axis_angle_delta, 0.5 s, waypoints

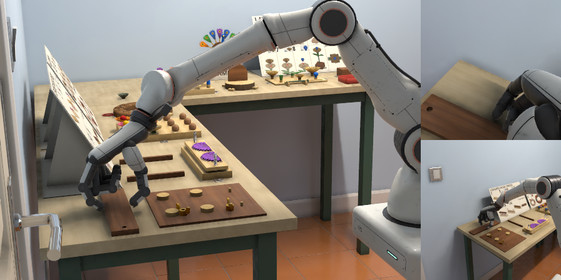R 762 -97 12, -1 27 -96, 100 -1 -1, 34, tips 22 28 162, 22 105 163, 9 62 105, -14 57 94, -31 55 84. Base. Camera 905 1393 562, -23 -94 -26, -97 24 -3

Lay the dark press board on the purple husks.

position: 0.0 -0.1 -0.8; rotation: -0.63 -0.78 -0.01 0.1; gripper: 3.3; thumb: 0.0 0.0 -0.1; index: 0.1 -0.3 -0.5; middle: 0.0 0.0 0.0; ring: 0.0 0.0 0.0; little: 0.1 0.0 -0.1
base: 0.0 0.0 0.0
